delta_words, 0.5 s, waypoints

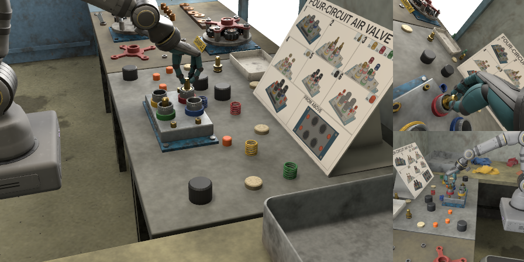R -33 461 1098, 0 100 0, 90 0 43, 8, tips 12 27 104, 21 48 105, 6 48 105. Base. Camera 562, -1 49 87, 100 2 0

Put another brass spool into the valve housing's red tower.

R right 1 down 14 away 1 close 8t502513496i498494498m500496498 B500500500
